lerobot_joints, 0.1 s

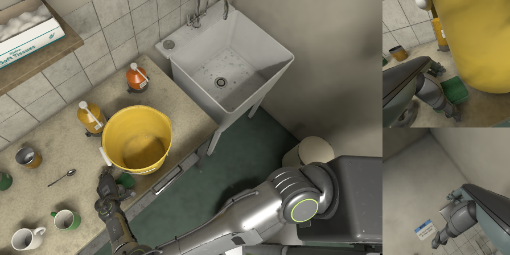R joints 77 14 97 52 -62 74, 682 61 1750, 1 100 -7, 92 2 39, 114, tips 18 -13 147, 25 124 148, 5 125 149, -15 125 145, -33 123 122. L joints -43 60 73 -3 12 104, 182 806 875, 32 -21 -93, -70 -71 -8, 114, tips 18 14 147, 25 -124 148, 5 -120 151, -17 -126 145, -35 -118 125. Torso joints 928. Camera -52 543 2111, 38 -3 -92, 3 -100 5
{"right_j1.pos": 77.5, "right_j2.pos": 14.3, "right_j3.pos": 97.0, "right_j4.pos": 51.6, "right_j5.pos": -62.4, "right_j6.pos": 74.2, "right_grip.pos": 100, "right_thumb_x.pos": 17.8, "right_thumb_y.pos": -12.7, "right_thumb_z.pos": 147.0, "right_index_x.pos": 25.1, "right_index_y.pos": 124.1, "right_index_z.pos": 148.4, "right_middle_x.pos": 4.7, "right_middle_y.pos": 124.6, "right_middle_z.pos": 149.1, "right_ring_x.pos": -14.9, "right_ring_y.pos": 125.1, "right_ring_z.pos": 144.7, "right_little_x.pos": -33.4, "right_little_y.pos": 123.0, "right_little_z.pos": 122.4, "left_j1.pos": -43.4, "left_j2.pos": 60.2, "left_j3.pos": 73.1, "left_j4.pos": -3.5, "left_j5.pos": 12.3, "left_j6.pos": 103.7, "left_grip.pos": 100, "left_thumb_x.pos": 18.2, "left_thumb_y.pos": 13.8, "left_thumb_z.pos": 146.6, "left_index_x.pos": 25.0, "left_index_y.pos": -123.8, "left_index_z.pos": 148.4, "left_middle_x.pos": 4.8, "left_middle_y.pos": -120.3, "left_middle_z.pos": 150.6, "left_ring_x.pos": -16.7, "left_ring_y.pos": -126.3, "left_ring_z.pos": 144.6, "left_little_x.pos": -35.3, "left_little_y.pos": -118.2, "left_little_z.pos": 125.1, "t1.pos": 928.0}

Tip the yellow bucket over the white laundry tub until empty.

{"right_j1.pos": 77.4, "right_j2.pos": 14.5, "right_j3.pos": 97.2, "right_j4.pos": 51.8, "right_j5.pos": -62.4, "right_j6.pos": 74.3, "right_grip.pos": 100, "right_thumb_x.pos": 17.7, "right_thumb_y.pos": -12.6, "right_thumb_z.pos": 147.0, "right_index_x.pos": 25.1, "right_index_y.pos": 124.1, "right_index_z.pos": 148.4, "right_middle_x.pos": 4.7, "right_middle_y.pos": 124.6, "right_middle_z.pos": 149.1, "right_ring_x.pos": -14.9, "right_ring_y.pos": 125.1, "right_ring_z.pos": 144.7, "right_little_x.pos": -33.4, "right_little_y.pos": 122.9, "right_little_z.pos": 122.4, "left_j1.pos": -43.5, "left_j2.pos": 60.5, "left_j3.pos": 73.1, "left_j4.pos": -3.2, "left_j5.pos": 12.4, "left_j6.pos": 103.7, "left_grip.pos": 100, "left_thumb_x.pos": 18.1, "left_thumb_y.pos": 13.6, "left_thumb_z.pos": 146.4, "left_index_x.pos": 24.9, "left_index_y.pos": -125.3, "left_index_z.pos": 147.9, "left_middle_x.pos": 4.3, "left_middle_y.pos": -124.5, "left_middle_z.pos": 149.3, "left_ring_x.pos": -14.7, "left_ring_y.pos": -125.3, "left_ring_z.pos": 144.6, "left_little_x.pos": -33.4, "left_little_y.pos": -122.7, "left_little_z.pos": 122.3, "t1.pos": 928.1}
